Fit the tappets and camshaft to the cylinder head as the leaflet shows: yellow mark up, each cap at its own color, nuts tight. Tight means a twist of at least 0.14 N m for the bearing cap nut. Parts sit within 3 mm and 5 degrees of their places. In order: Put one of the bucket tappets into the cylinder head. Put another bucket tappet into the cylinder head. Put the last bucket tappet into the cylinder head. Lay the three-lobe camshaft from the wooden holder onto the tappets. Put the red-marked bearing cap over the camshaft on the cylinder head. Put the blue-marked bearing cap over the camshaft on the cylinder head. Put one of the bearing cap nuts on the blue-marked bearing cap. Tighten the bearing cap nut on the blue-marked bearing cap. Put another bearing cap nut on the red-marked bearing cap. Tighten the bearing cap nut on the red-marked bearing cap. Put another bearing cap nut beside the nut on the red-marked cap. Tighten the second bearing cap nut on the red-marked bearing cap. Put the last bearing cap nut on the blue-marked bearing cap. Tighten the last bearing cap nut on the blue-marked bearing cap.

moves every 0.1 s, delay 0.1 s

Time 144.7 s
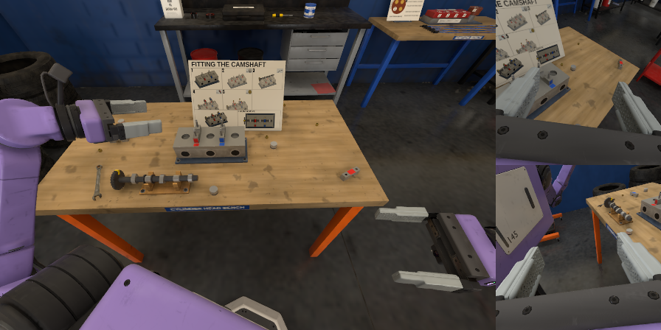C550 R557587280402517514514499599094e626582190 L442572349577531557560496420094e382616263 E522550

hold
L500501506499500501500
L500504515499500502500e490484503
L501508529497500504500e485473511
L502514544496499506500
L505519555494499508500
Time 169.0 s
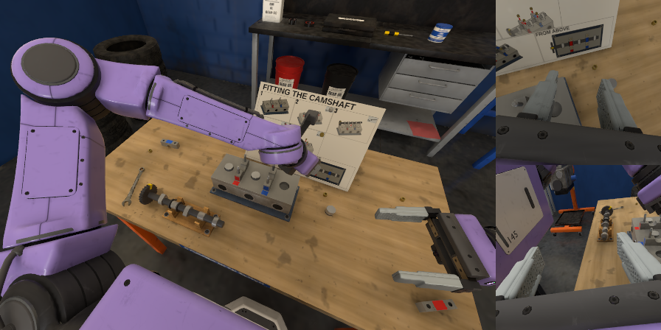C550 R557587280402517514514499599094e626581190 L540607341550576542564501423051e434537320 E522550

L548555482500504500500
L546556483500504500500
L544557483500504500500
L540556484
L535552486500503500500
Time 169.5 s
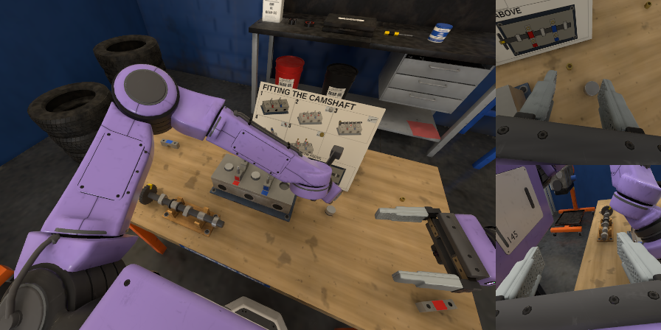C550 R557587280402517514514499599094e626581190 L559627334551576539560500420054e457547325 E522550

L526543490
L517532494500502499500
L508519498
L503510500
hold
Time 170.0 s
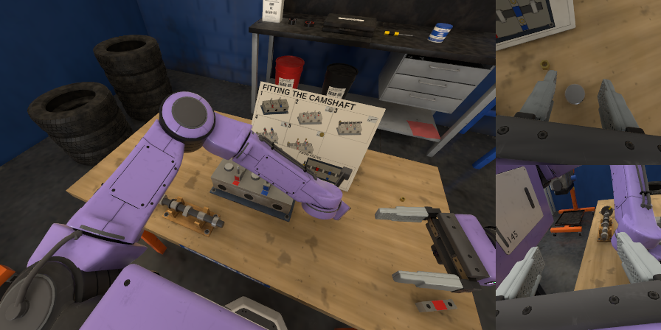C550 R557587280402517514514499599094e625582190 L570644330553577537558500418054e470558324 E522550

hold
hold
hold
L499506500500500500492
L499513500
L499518500
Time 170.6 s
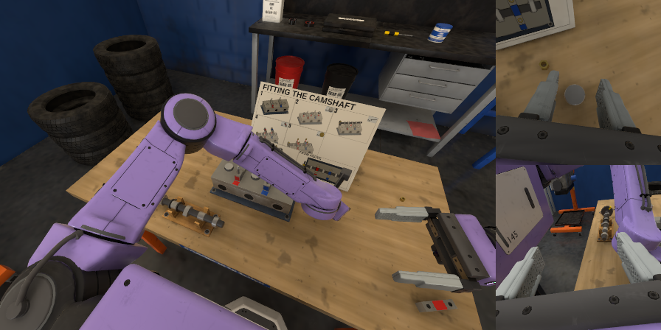C550 R557587280402517514514499599094e626582190 L570644330553576537557500418046e470559325 E522550

L500518500
L500513500
hold
hold
L499500500500500500494
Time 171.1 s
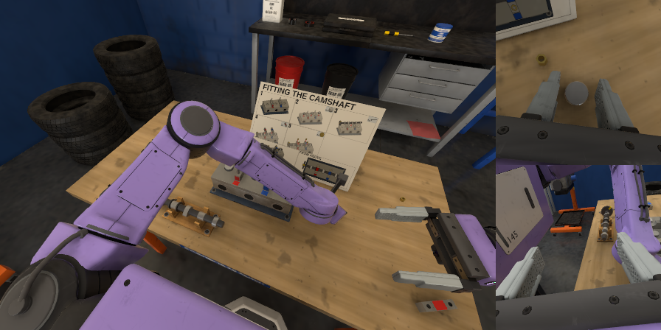C550 R557587280402517514514499599094e626582190 L570650330553576537557500418046e471563325 E522550

hold
L500500500
L500500500
L500500500500500500460
hold
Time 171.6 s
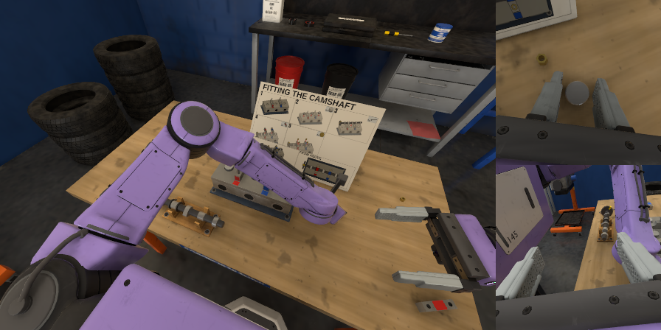C550 R557587280402517514514499599094e626582190 L570650330553576537557500418040e471563325 E522550

hold
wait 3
R505503503497504497500 L499491500
R511506506493508494500 L497480501500498500500
R521511511487514489500 L493463503500495501500
R529515514482519485500 L486451505500491501500
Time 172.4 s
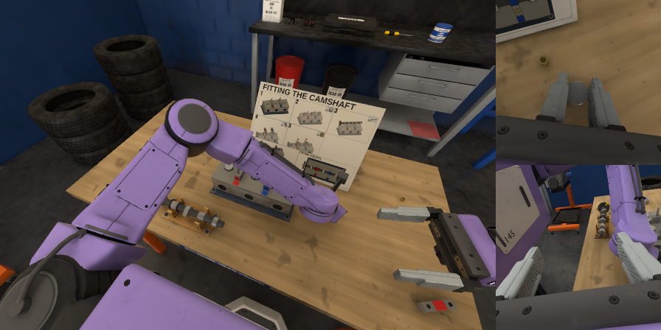C550 R559588281404521518519502598094e625582189 L569647330553576537558500419028e471562325 E522550

R535519518479525482500 L476444508499488501500
R539521520477529481500 L466443511499486501500
R540521522478532481500 L455449515500486501500
R541521523479533482500 L446458517500485500500e455465495
R541521523481535483500 L438471520500485500500
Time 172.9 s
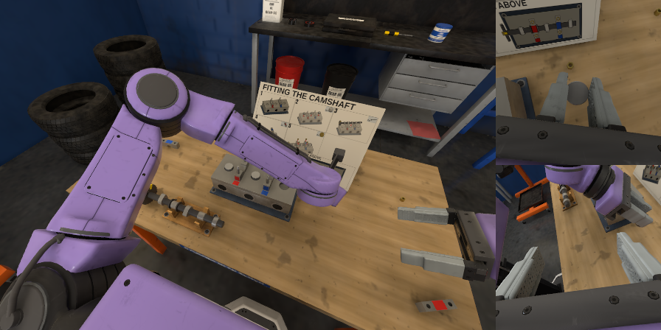C550 R572595288422549538553520583094e623586186 L558627334546577545570500429028e461548324 E522550

R542522523482537484500 L434483522500485500500
R542522522484538485500 L434496521500485500500
R543522521486539486500 L439507520501486500500
R544521520489540486500 L455515514501490500500
R545521517491540487500 L473518509
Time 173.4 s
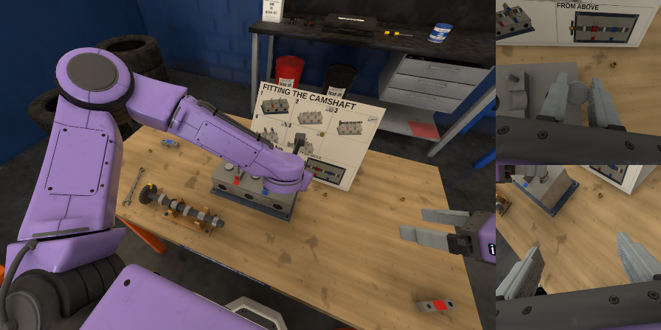C550 R589604297457572554588521542094e624584186 L534622342537576553582500443028e442541323 E522550

R546520514494541487500 L487515504
R547519512496541488500
R546517510498540488500 L498504500500499500500
R542515508500538489500
R534512506501531490500
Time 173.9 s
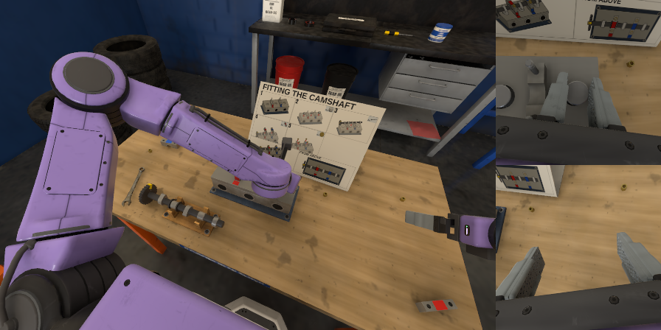C550 R607611302501581559599508489094e625581188 L529627344535576555584500446028e438543324 E522550

R526509504501523492500 L500500500
R516505502501514495500
hold
hold
hold
